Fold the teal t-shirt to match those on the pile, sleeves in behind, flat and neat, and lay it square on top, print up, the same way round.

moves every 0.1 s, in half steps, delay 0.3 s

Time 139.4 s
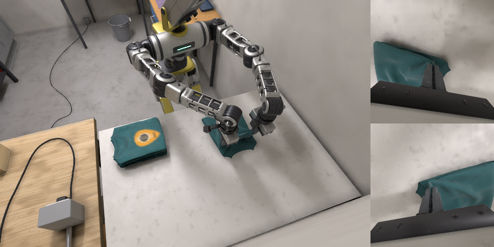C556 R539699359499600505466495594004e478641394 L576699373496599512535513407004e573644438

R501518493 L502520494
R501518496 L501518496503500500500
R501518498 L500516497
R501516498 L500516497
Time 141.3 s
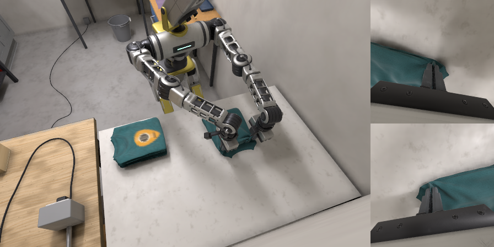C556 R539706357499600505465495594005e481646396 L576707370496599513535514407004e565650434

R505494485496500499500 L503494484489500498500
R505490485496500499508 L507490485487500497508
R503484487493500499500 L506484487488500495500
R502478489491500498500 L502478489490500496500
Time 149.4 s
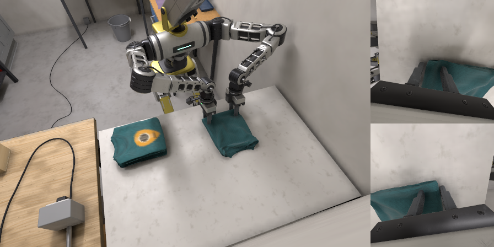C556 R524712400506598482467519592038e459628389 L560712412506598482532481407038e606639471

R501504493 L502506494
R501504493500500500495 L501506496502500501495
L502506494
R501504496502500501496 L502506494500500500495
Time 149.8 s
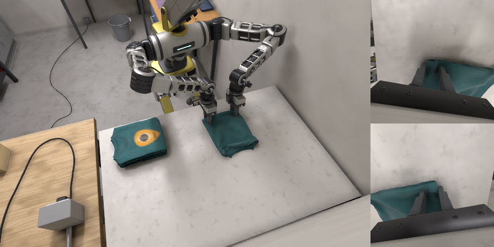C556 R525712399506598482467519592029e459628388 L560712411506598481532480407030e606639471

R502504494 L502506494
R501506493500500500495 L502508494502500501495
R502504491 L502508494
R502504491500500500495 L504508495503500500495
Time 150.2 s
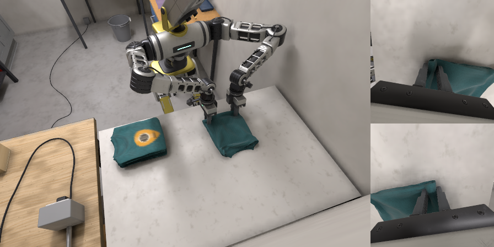C556 R525712398506598482467519593022e459628388 L560711410506598481532480407022e606639470

R502504491 L504506495
R502506494500500500495 L504506495500500500496
R502506494
R501506498500500500497 L503508497500500500497
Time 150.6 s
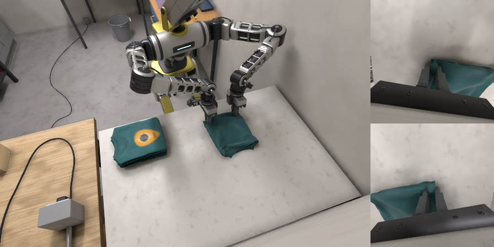C556 R525712397506598482467519593014e458629388 L560711409506598482532481407014e605639470

hold
R501506498 L503508497500500500497
hold
R501506498502500501497
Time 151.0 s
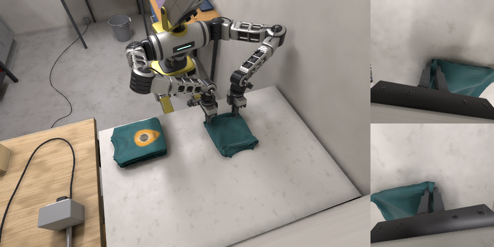C556 R525711396506598481468520592007e458629388 L561711409506598481532480407010e605640470

R500506500502500501505
R501506498500500500505 L503508497502500501497
hold
hold
hold
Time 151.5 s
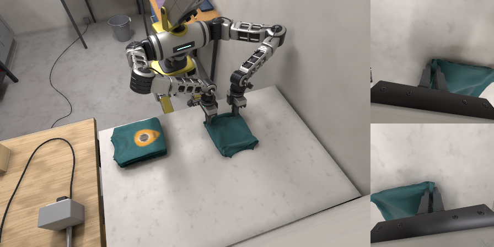C556 R525711396506598481468519593007e459629388 L561711409506598481532480407009e605640470

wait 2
R501504498 L503504497
R501492498e501488498 L503494497e500488497
R501474498e501470498 L503478497e500470497
R500458500e500456500 L501460498500500500497e500456497
R499446502e499450502 L500446500e500450500
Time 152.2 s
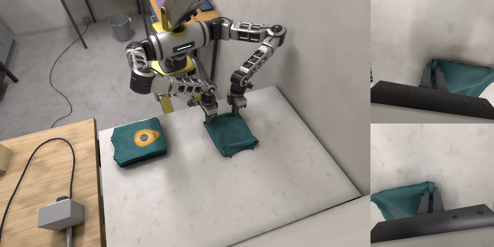C556 R525711396506598481468519593007e459628388 L561710408505598482532481407008e605639470

R500440500e496448502 L500440500e499448502
R500454500e499456502 L500454500e500456500
R500462500e500462500 L500462500e500462500
R500464500e501462498 L500464500e500464500
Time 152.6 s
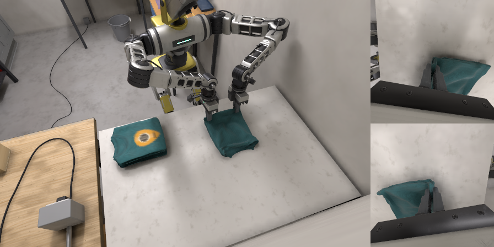C556 R525700396506598481468520593007e458617388 L561700408505598482532481407007e605628470

R500458500e500458500 L500458500e500458500
R500460500e502460501 L502460501e500458500
R500470500e503466500 L500470500e500466497
R500486500e504480498 L500486500e500480497
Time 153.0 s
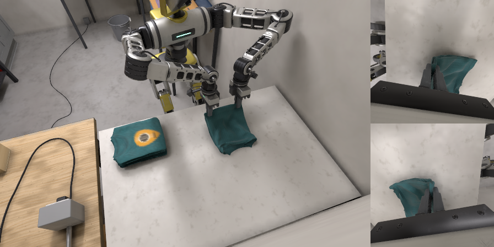C556 R525691396506598482468519593006e458609388 L561691408505598482532481407007e605620470

Re503492500 L500498500
R500502500
hold
hold
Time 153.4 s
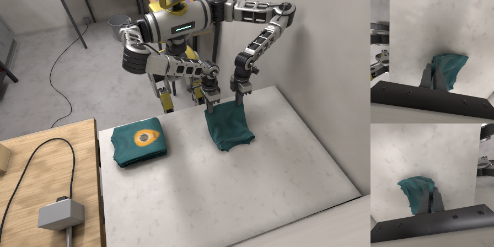C556 R525687396506598482468519593006e459604388 L561688408505598482532481407007e605615470

hold
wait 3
R501484496502500501500 L501484496501500498500
R502470491504500501500 L501470490503500500500
R503464487504500501500 L502464489504500501500
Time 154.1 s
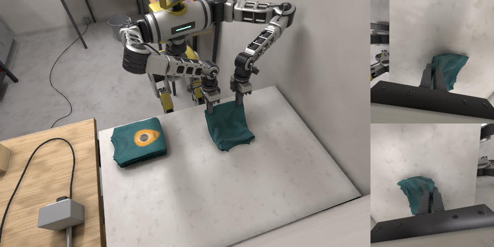C556 R525687396506598481468519593006e459604388 L561687408505598482532481407007e605615470

R502466489504500501500 L502466489504500501500
R502466489503500503500 L502464489504498501500
R502466489503500503500 L501464490504498501500
R501468490504500501500 L502468491504500501500
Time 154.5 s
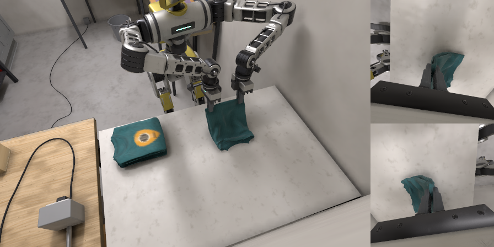C556 R526681394505599484467517593006e457602388 L561682406505599484532483407007e604612469

R502468491504500501500 L502470491
R502470491504500501500 L501468493503500500500
R502470491503500503500 L501470493504500501500e492482493
R501470493 L501472493504500501500e491482492
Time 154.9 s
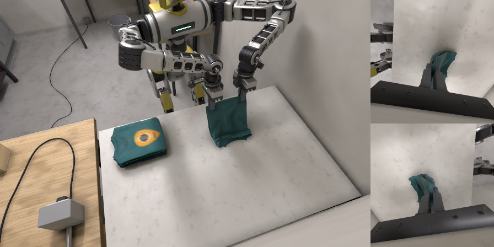C556 R526674392504599487467514593006e455600389 L562674404504599487533486407007e603610468

R500472494504500501500 L501472493504500501500
R500474494 L500472494
R501474493504500501500e499488504 L500472494503500503500
R502474494 L501474496
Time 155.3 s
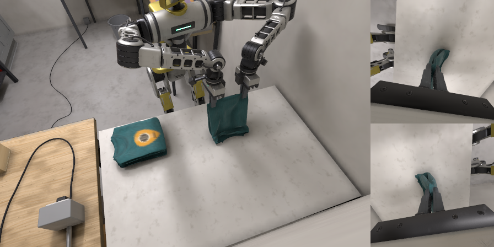C556 R527668390503599489467511594006e455598389 L562668403504599489533489406007e602606467

R501476496502500501500 L501476496503500500500
R501476496503500503500 L502478494503500500500
R501478496504500501500 L501478496504500501500
R501478496 L501478496504500501500
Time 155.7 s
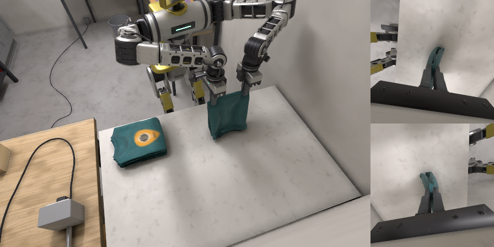C556 R527662389502600492467508594006e454596390 L562662402503600491533491406007e601604466

R500478494503500500500 L500478494
R500478497 L498476496502500501500
R500478497503500503500 L500478497504500501500
R500476497 L501478498
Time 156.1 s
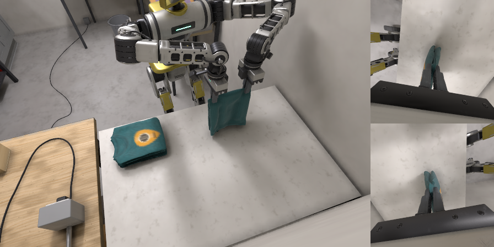C556 R527658388502600494467506594006e454595390 L562658401502600494533494406007e599603465

R500476497503500500500 L500478500
R500478500503500500500 L500476500502500501500
R500478500504500501500 L498476499504500501500
R500478500e502488507 L498476499e491484498
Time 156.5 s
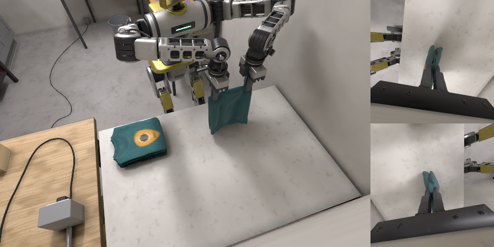C556 R527653387501600496467504594006e454594391 L562653400502600496533496406007e598601464

R497476500 L497476500502500501500
R497476500502500501500 L497476503502500501500
R499476502 L499478502503500500500
R499478502502500501500 L500478500503500500500
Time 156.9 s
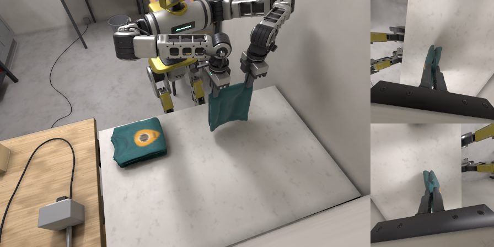C556 R527648387501600498467502594006e454592392 L562648400501600498533497406007e597599464

R499478502502500501500 L499478502
R499486502 L499486502502500501500
hold
R500500500 L500500500
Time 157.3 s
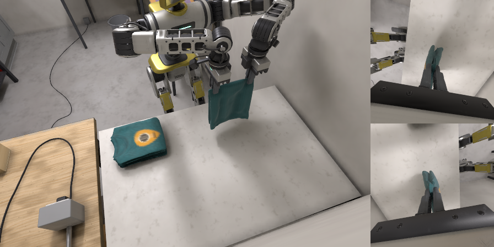C556 R526643388500600499467501594006e455591393 L562643400501600499533499406007e596597463

hold
hold
hold
hold
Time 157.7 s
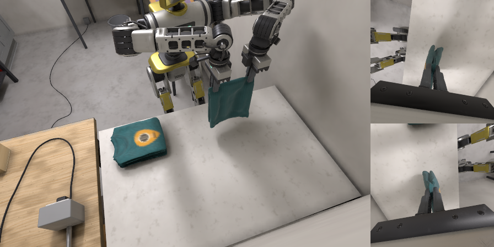C556 R526642388500600500467500594006e455590393 L561642400500600500533500406007e595597463

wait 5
Le504514495
Le507526492
R498500499501498498500 L497500500500498500500
R493500496501496498500 L492500501502494501500
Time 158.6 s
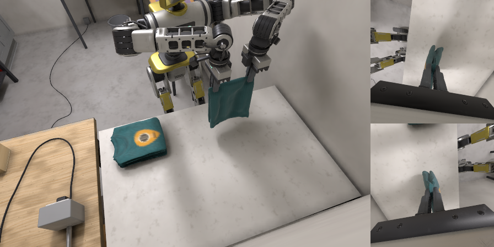C556 R526642388500600500467500594006e455590393 L561642400501600500533499406007e596598463

R487498494501494498500 L483498501502492501500
R484498491500492500500 L480498501500492500500
R482498490500490500500 L477498502500490500500
R481498489500488500500 L475498502500488500500
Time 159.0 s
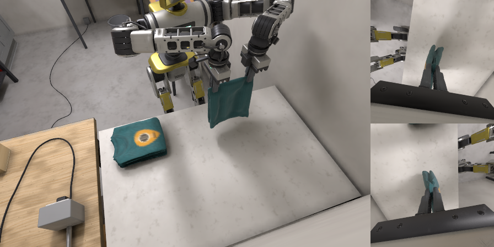C556 R525642387500600500464500593006e453591392 L560642400500600500536500407007e596600461

R479498487500488500500 L472498502500488500500
R478498489500486500500 L470498503500488500500
R476496487500486500500e477498499 L468498504502486501500
R474496488502486501500e477498499 L465498504502486501500
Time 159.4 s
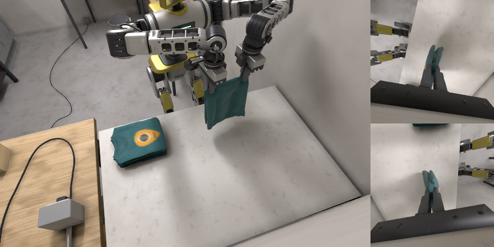C556 R521641385501600500457500590006e449592391 L554641401500600500544500410007e594599460

R474498488500484500500e476500497 L464496505500484500500
R474498488500482500500 L461496506500482500500
R472496486499482502500 L458498506500482500500e482484490
R469496487499482502500 L455498506500482500500
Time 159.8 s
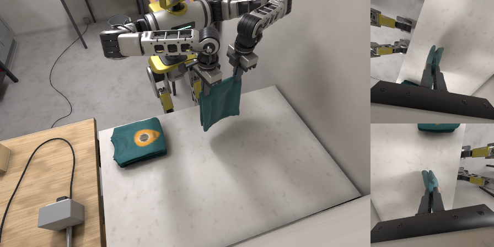C556 R516641382500600501447500585006e444592390 L547641402500600500553500415007e591597458

R468498488500480500500 L454498507500480500500
R468498488500480500500 L451496508500480500500
R468498488500480500500 L449496506500480500500
R468498488500478500500 L448498508502478501500
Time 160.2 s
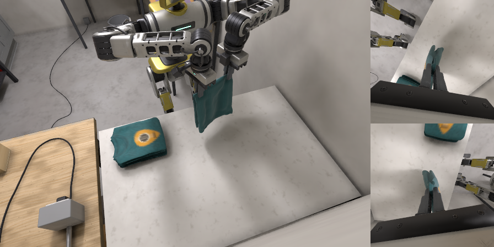C556 R509640379500600500436500577006e438593390 L538640403500600500564500423007e587594455

R468498488500478500500 L448498508502478501500
R469498489500478500500 L448498508500478500500
R468498491500478500500 L445498508499478502500e465480488
R467500492500476500500 L442498508499478502500
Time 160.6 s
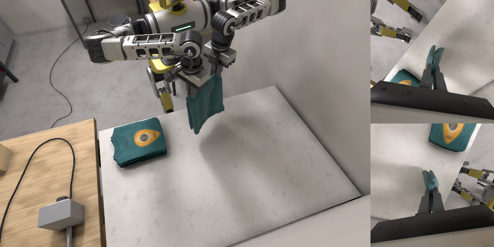C556 R502640377500600500425500566006e432595389 L527640405500600501575500434007e581592451

R468500491500476500500e473502503 L442500508500476500500
R470500492502478501500 L442500508500476500500e463496478
R468500494502478501500 L442500508502476501500
R469500497500476503500 L442500508500476503500
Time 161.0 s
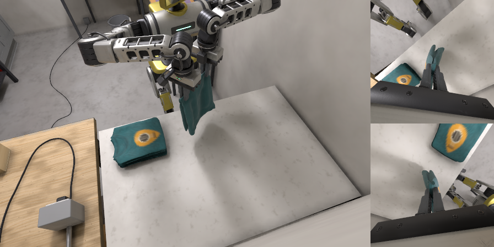C556 R495640375501600500414500552006e425596390 L515639407500600500585500448007e573588449

R470500498500476503500 L442498508500476503500
R472500499500476503500 L442500508500478503500
R470500501500478503500 L442500508502478504500
R470500501502478504500 L444500510502478504500
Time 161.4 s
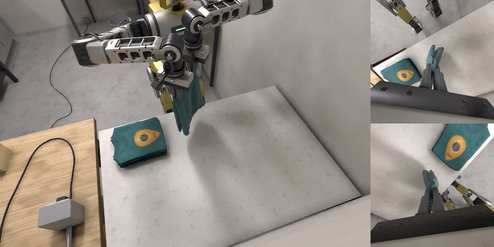C556 R489640374499600501407499537006e420597390 L502639409499600500593501464007e565587445

R473500503502478504500 L444500510502478504500
R475500505502478504500 L447500509500478506500
R473500506500478506500 L447500509500478506500
R475500507500480506500 L450498509500480506500e463488500
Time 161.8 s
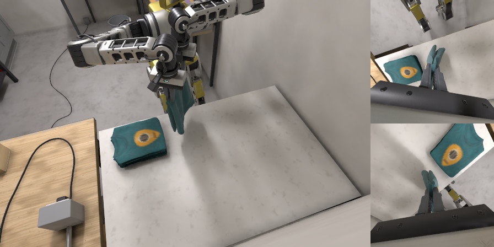C556 R483640374496600501402496521006e416599391 L490640411496600501598504479007e557586443

R475498507500480506500 L450498509499480504500
R478498507500482503500 L452500509499480504500
R478500507500482503500 L457500507500482506500
R479500509500484506500e486496507 L459500507500484506500
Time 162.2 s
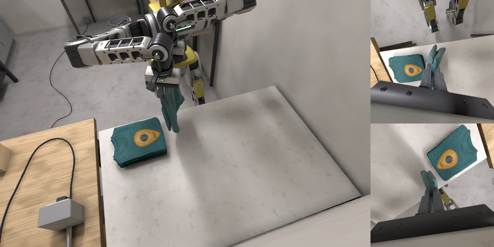C556 R477640376492600501400492505006e413600392 L479639413493600500600507495007e549584442

R482500508500484506500 L461500508499484504500
R483500507499486504500 L462498507499486504500
R483500507500486503500 L466500505499486504500
R485500508500486503500e488496508 L470500503500488503500
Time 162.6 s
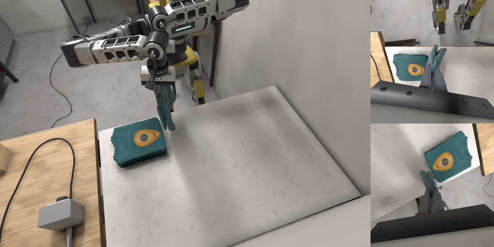C556 R473639378489599500401489493006e410600393 L470640415490599499599510507007e543583442

R486500507500488503500e489490509 L472500505500488503500
R488500505500490503500e489490509 L475500505499490504500
R490500505500492503500e493492508 L482500503499492504500
R496500505499496502500 L492500501
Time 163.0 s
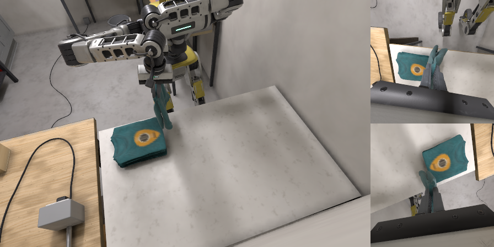C556 R470640379487599498402487483006e407599395 L463640416488599498598513516007e538583442

L497498500500498500500
hold
hold
hold
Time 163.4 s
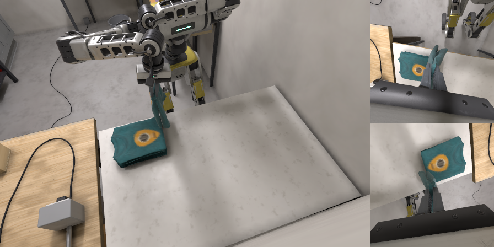C556 R468640380486599497403486480006e406598396 L461639416486599497597514520007e536583443

hold
hold
hold
hold
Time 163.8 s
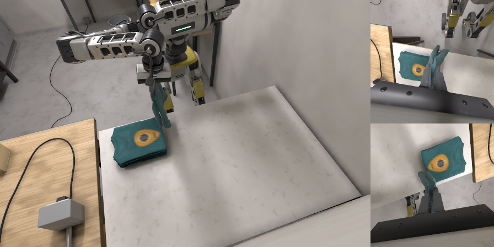C556 R468640380486599498403486480006e406598396 L461639416486599497597514520007e536583443

hold
hold
hold
hold
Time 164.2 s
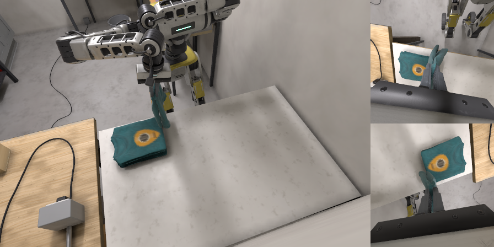C556 R468640380486599498403486480006e406598396 L461639416486599497597514520007e536583443

B499500502
B498500507
B497500516
B496500526
